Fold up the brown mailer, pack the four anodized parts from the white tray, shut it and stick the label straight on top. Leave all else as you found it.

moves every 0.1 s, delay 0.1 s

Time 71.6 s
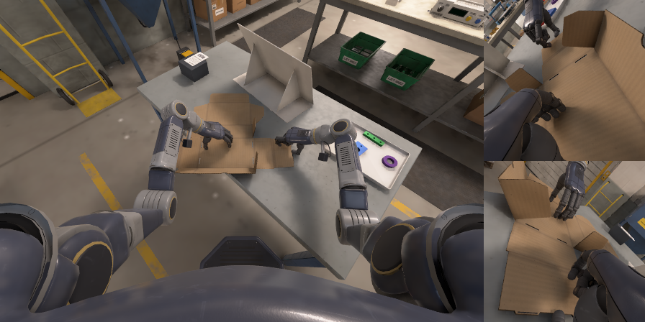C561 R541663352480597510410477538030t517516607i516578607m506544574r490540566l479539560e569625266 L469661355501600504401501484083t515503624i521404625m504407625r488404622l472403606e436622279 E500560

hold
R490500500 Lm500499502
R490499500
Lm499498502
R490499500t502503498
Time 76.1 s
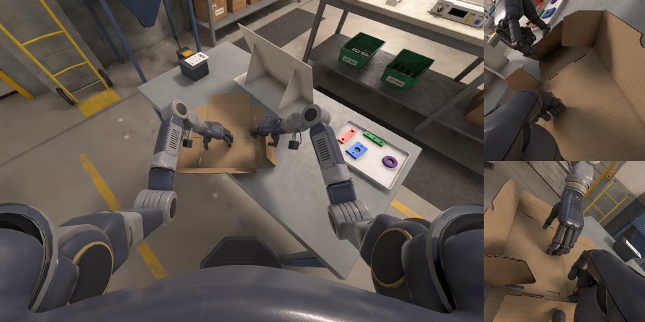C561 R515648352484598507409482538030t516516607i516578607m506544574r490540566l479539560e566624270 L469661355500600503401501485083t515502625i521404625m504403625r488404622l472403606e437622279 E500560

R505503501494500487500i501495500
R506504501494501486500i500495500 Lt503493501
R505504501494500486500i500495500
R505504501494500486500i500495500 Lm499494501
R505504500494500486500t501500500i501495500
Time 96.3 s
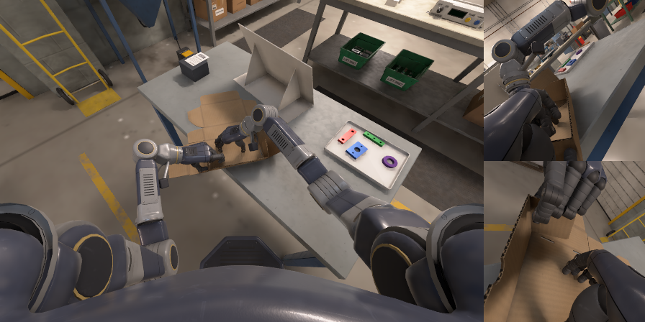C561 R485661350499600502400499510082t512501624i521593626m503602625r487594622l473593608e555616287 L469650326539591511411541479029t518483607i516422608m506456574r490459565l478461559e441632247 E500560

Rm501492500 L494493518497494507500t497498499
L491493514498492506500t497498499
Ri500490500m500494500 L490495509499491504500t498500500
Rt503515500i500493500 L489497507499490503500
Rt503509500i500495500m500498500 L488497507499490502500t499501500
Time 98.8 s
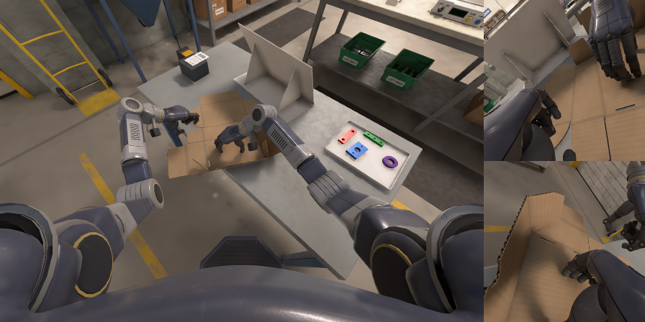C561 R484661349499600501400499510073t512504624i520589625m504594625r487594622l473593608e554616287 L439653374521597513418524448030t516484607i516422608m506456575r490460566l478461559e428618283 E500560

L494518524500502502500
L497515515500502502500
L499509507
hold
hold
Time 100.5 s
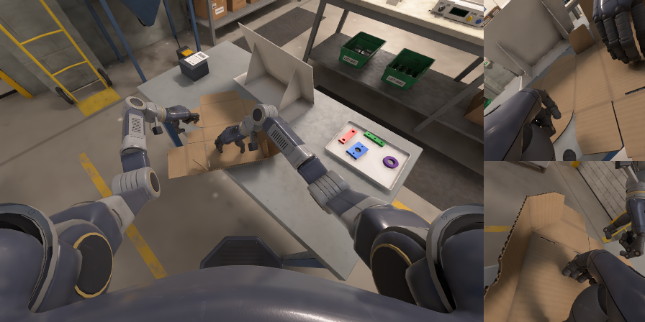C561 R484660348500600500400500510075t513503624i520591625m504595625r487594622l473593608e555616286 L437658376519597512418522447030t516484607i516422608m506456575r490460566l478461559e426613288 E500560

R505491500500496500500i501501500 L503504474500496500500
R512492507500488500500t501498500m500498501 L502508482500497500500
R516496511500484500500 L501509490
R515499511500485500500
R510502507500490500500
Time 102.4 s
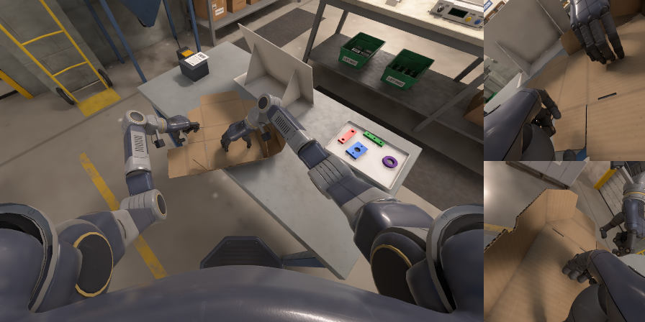C561 R490661353499600500401499486078t516499624i521594625m505591625r487594622l473593608e554609295 L438661368518597513421522443030t516484607i516422608m506456575r490460566l478461559e430622277 E500560

Rt498503500
Rm498507502
hold
Ri501500500m498507502
R502516498t498503501 L500504500
Rm498508502 L500509500
L500512500
L500512501
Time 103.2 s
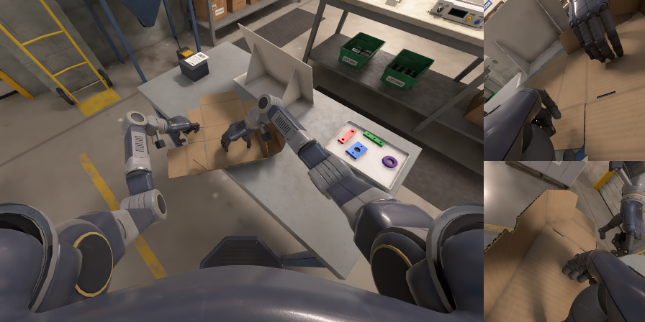C561 R490661353499600501401499486078t516500625i521593625m504592625r487594622l473593608e554610295 L438662368518597513421522443030t516484607i516422608m506456575r490460566l478461559e430622277 E500560

Rt497503500m497509502 L503508501
R502517498 L506503502
Rm497510501 L507500502
Rt497504500 L507499503
L505496502
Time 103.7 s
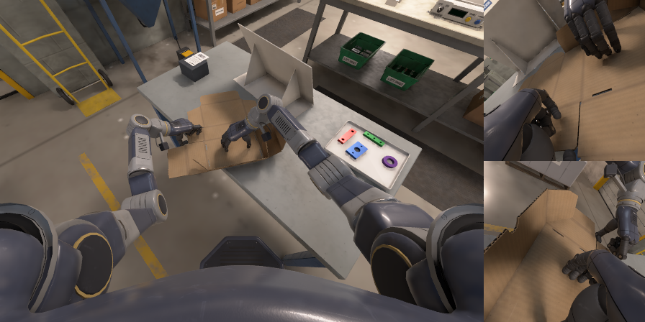C561 R490661354499600501401499485078t515500625i521593625m504592625r487594622l473593608e554610295 L440665368518597514421522443030t516484607i516422608m506456575r490460566l478461559e430623277 E500560

Rm497511501 L503492501
L503492501t501498499
L503492501
Rm497512501 L503491502
L504489502
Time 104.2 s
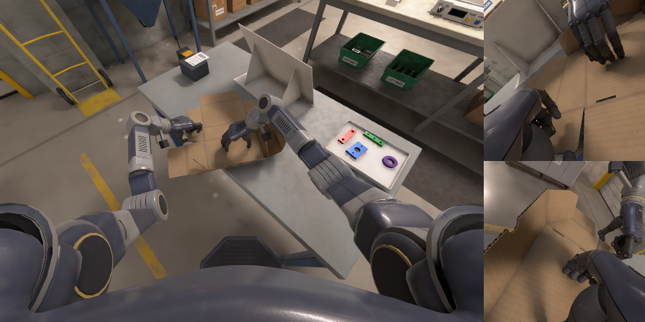C561 R491661354499600501401499486078t515500624i521593625m504592625r487594622l473593608e554610295 L441662369518597514421522443031t515485607i516422608m506456575r490460566l478461559e431623277 E500560

L507487502t501498499
Rt497504500 L509485503499500500500
Rm497513501 L514483504498500501500
L519482505498500502500t501499499
L523485506498500502500
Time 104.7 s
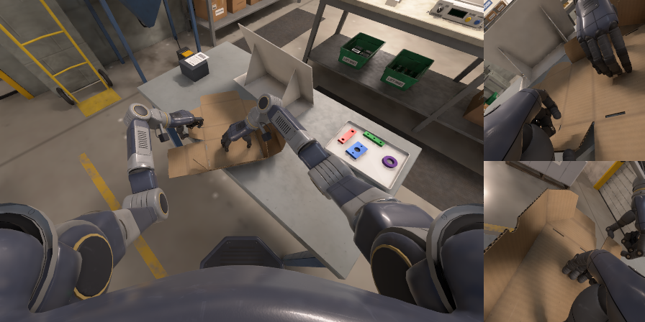C561 R491661354499600501401499486078t515500624i521593625m504592625r487594622l473593608e554610295 L444654370517598513421521442029t516484607i516422608m506456575r490460566l478461559e431622279 E500560

L525489507498500502500
L526493507
Rm497513502 L526497507t501501500
Rt497503501 L525502507500500500500
L525506507
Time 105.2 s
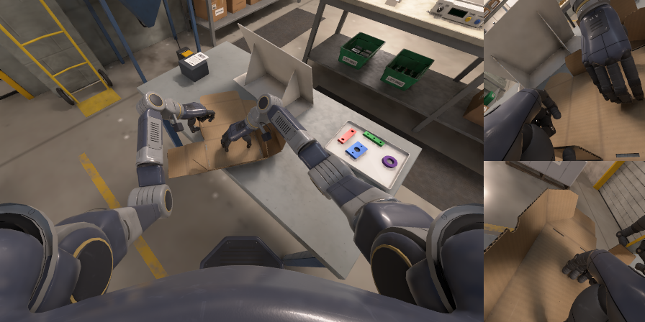C561 R491661354499600501401499486078t515501624i521593625m504593625r487594622l473593608e554610295 L457648372514598510421517442028t516483606i516422608m506456575r490460566l478461559e434621281 E500560

L523510506t500501500
L521514506
Rt497502500 L518519505t500501500
Rm498512500 L514522504
L510525503
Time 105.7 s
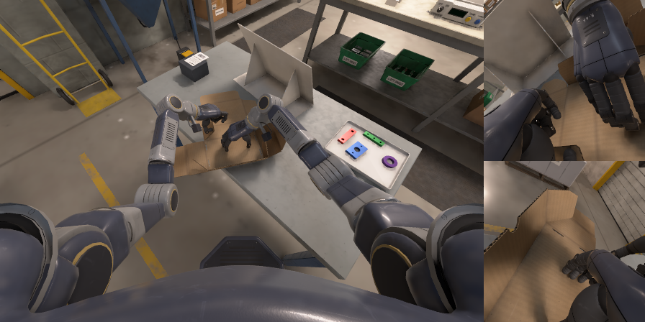C561 R490661354498600501401498486078t515501625i521593625m504594626r487594622l473593608e554610295 L469654375514598510420517442029t517484607i516422608m506456575r490460566l478461559e438620283 E500560

L506523502t499501500
Rt496502500 L501505501
L496485500
Rt496501500m498510500 L491478499
L487479498
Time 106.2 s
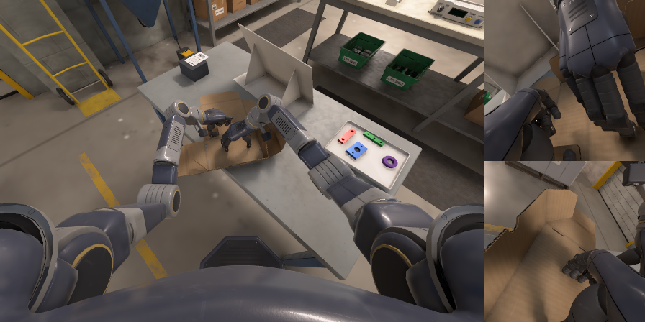C561 R490661354499600501401499486079t516501625i521593625m504595625r487594622l473593608e554610295 L472658376514598510421518442030t516484607i516422608m506456575r490460566l478461559e439620282 E500560

Rm498508501 L483482497
Rm499508501 L481485497
Rm499507501 L479489496
L478492496
Rt495502500m499507501 L481495496
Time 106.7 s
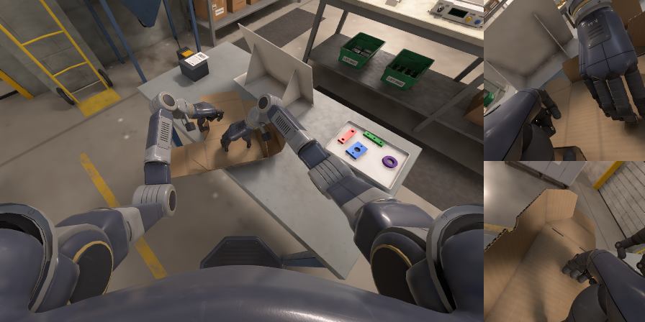C561 R490661354499600501401499486079t516500625i521593625m504596625r487594622l473593608e554610295 L463649374514598511421518442030t516484607i516422608m506456575r490460566l478461559e436620282 E500560

Rm499506501 L484497497
L486499497
Rt495502499 L486498497
Rm499505501 L487490497
L488483495500499500500
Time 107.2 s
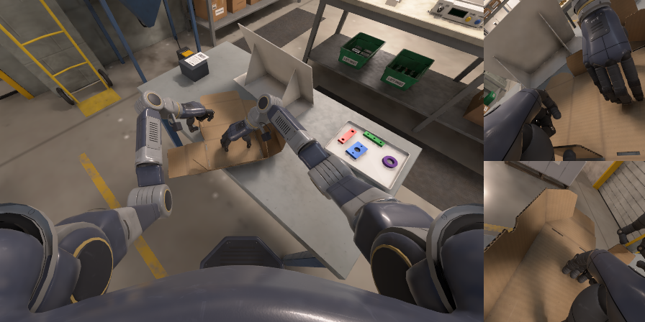C561 R490661354499600501401499486080t516500624i521593625m504595625r487594622l473593608e554610295 L454647372514598511421518442030t516484607i516422608m506456575r490460566l478461559e434621281 E500560

Rt495503500 L494481482501494499500
Rm500504502 L501484466502489498500
L504490455502487498500
Rm499503502 L504495452502487498500
Rt494503501 L504500451501488498500
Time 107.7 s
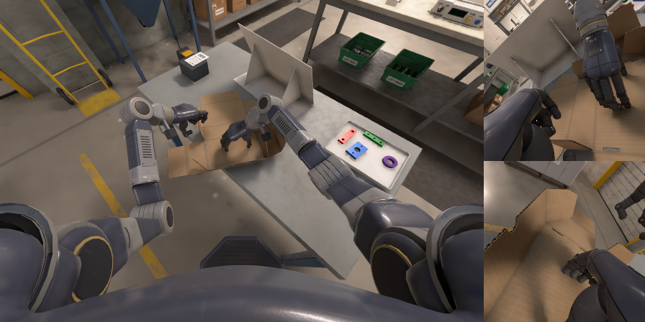C561 R490661354499600501401499486080t516500624i521593625m504595625r487594622l473593608e554610295 L452638356514598516431522431030t516484607i516422608m506456575r490460566l478461559e437629262 E500560

L504503452501488498500
Rt494504501m500503502 L503510453502487498500
Rm500503502 L502517457502486498500
L500525473502487498500
Rt494505500 L498530490501490498500
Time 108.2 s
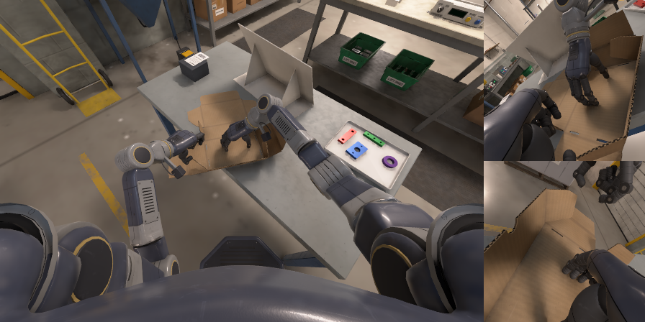C561 R490661354499600501401499486080t515499625i521593625m504594625r487594622l473593608e554610295 L454641333513596523449527418030t516484607i516422608m506456575r490460566l478461559e444632234 E500560

L497527502501493499500
Rm501502501 L497519508
L498510507500499500500
Rt494505499m501501501
hold
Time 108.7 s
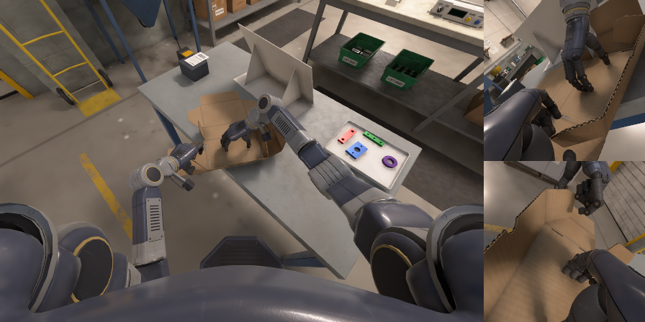C561 R490661354499600501401499487080t515499625i521593625m504595625r487594622l473593608e554610295 L452652332512596527459529413030t516484607i516422608m506456575r490460566l478461559e446630224 E500560

hold
Rt494506500 L503499505500499500500
Rm500500502 L507497510
L510496512500503500500
Rm501499502 L511496512500509500500
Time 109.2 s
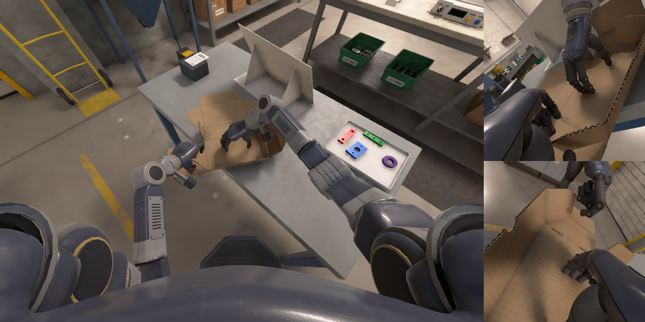C561 R490661354499600501401499487080t515499624i521593625m504595625r487594622l473593608e554610295 L454651334512596527460529413030t516484607i516422608m506456575r490460566l478461559e445631226 E500560

Rt494507500 L511497510500511500500
Rt494507501 L511498508500511500500t500499500
Rm500498502 L512498508500511500500
L512498507500510500500
L513499505499510500500
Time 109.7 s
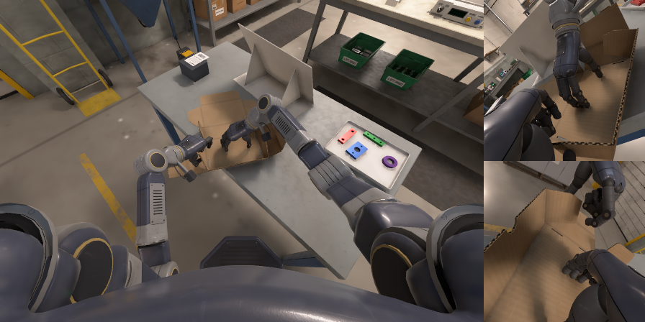C561 R490661354499600501401499487080t515499624i521593625m504595625r487594622l473593608e554610295 L460649338517596524445529422030t516484607i516422608m506456575r490460566l478461559e443632235 E500560

Rt494508500 L514499504499510500500
Rm501498502 L514500503500510499500
L513500503500510499500
L508501502500506500500t501500500
Rt494509500m501497502
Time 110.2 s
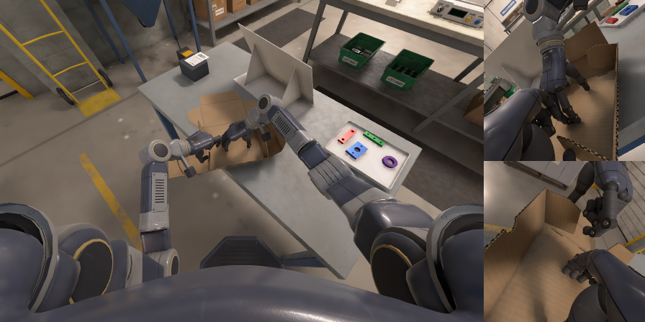C561 R490661354499600501401499487080t515499624i521593625m504595625r487594622l473593608e554610295 L468649340521596520431529434029t515484607i516422608m506456575r490460566l478461559e442633243 E500560

hold
Lt501500499
hold
Rt494509501m500496502
hold
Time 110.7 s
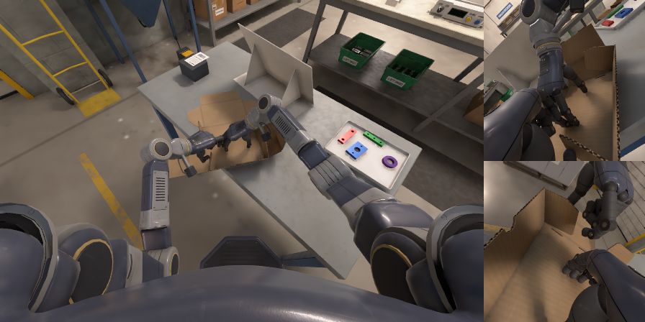C561 R490661354498600501401498487080t515499624i521593625m504595625r487594622l473593608e554610295 L468649340521596520430529435029t517484607i516422608m506456575r490460566l478461559e442633243 E500560

Rt494510501 L500501501
Rm500496502
Lt499501500
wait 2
Rm501495502
Rt495510500
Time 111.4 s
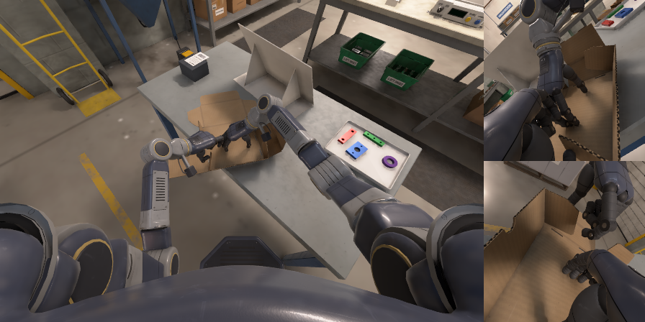C561 R490661354498600501401499486079t515500625i521593625m504594625r487594622l473593608e554610295 L468649340521596520430529435030t516484607i516422608m506456575r490460566l478461559e442633243 E500560

L501501501
Rt495511500 L502500500
Rm500495501 L508501499500505500500
L518503497500513500500
Rm500494501 L524504494501517498500
Rt496511501 L523505491503517494500
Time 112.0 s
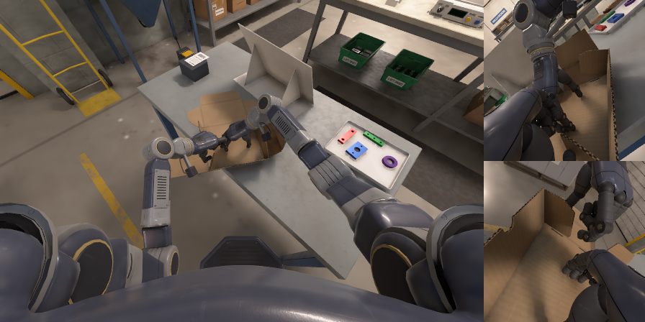C561 R490661354498600501401499486079t515500624i521593625m504594625r487594622l473593608e554610295 L472649339523596518425529441030t516484607i516422608m506456575r490460566l478461559e441632245 E500560

L518505489504513492500
L514506488504506492500
L510506488503501494500
Rt497511500 L507506488502500496500t501500500
L505505491
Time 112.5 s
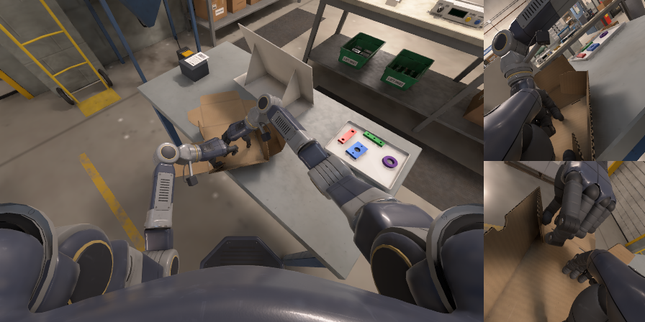C561 R490661354499600501401499486079t515500624i521593625m504594625r487594622l473593608e554610295 L482652333537591519419542458030t515484607i516422608m506456575r490460566l478461559e442633241 E500560

Rm501494502 L503504495
L499501502
Rm501493502 L495496511499500502500
Rt497511501 L490493516497498505500
L486493517496496507500
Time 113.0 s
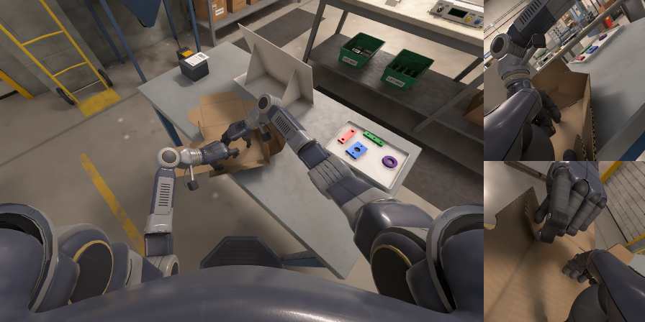C561 R490661354498600501401499486079t515500624i521593625m504594625r487594622l473593608e554610295 L482652332537591519419542459030t516484607i516422608m506456575r490460566l478461559e442633240 E500560

L485495515496494507500
Rt498511501 L486497510497492505500
L487498506498490503500
Rt498512501m500492501 L488498505498490503500
L486498505499489502500
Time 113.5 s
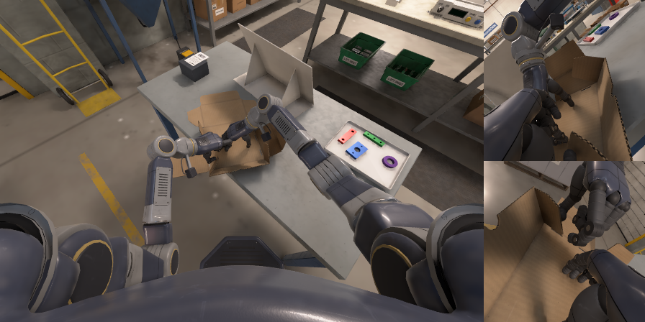C561 R490661354498600501401499486079t515500624i521593625m505594625r487594622l473593608e554610295 L475650338526595518422531446030t516484607i516422608m506456575r490460566l478461559e441632245 E500560

L482498505500487501500
L481499502500486500500
L484500500500488500500
Rm500492501 L487501499500490500500
L490501499500493500500
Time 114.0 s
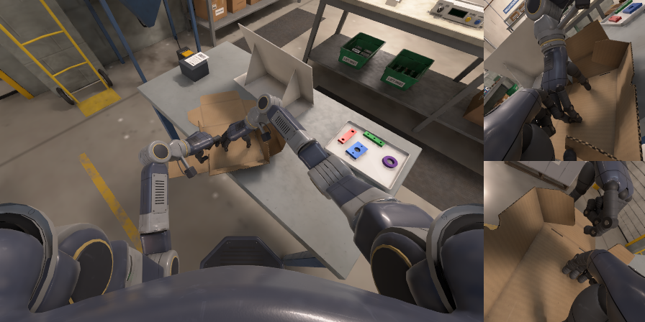C561 R490661354499600501401499486079t515500624i521593625m504594625r487594622l473593608e554610295 L466649340520596522435530430030t516484607i516422608m506456575r490460566l478461559e442633240 E500560

L492501498500494500500
L492502497500495500500
Rt498513500 L491493497500496501500
L490477496500497501500
Rm500492501 L482476498499501500500
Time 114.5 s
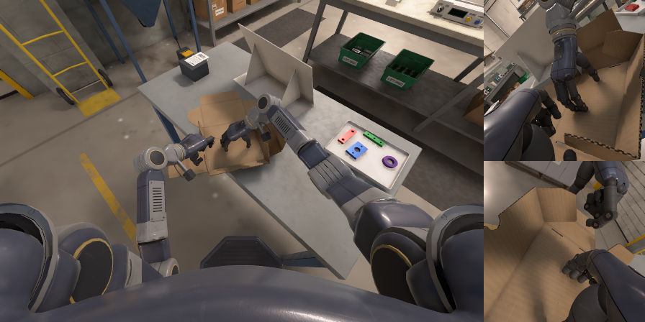C561 R490661354499600501401499486079t515499624i521593625m504594625r487594622l473593608e554610295 L460648338517596524444530423030t516484607i516422608m506456575r490460566l478461559e443632236 E500560

Rt499513501 L469491502498507501500
Rt499513501 L460508505498511502500
L457517505498511502500
Rt499514501 L458521505498510501500
L459523505498509501500
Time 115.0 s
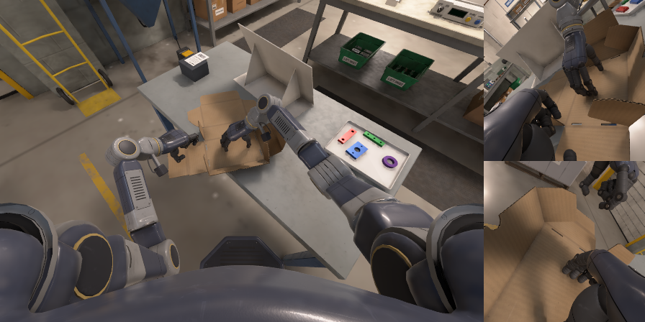C561 R490661354499600501401499486079t515499624i521593625m504594625r487594622l473593608e554610295 L444645338518596520434527430030t516484607i516422608m506456575r490460566l478461559e441632247 E500560

L462524504498508501500
L467523503498508502500
Rm500491502 L475520503499507502500
L483517502499505501500e488497509
Rt499515501 L491512501499503501500
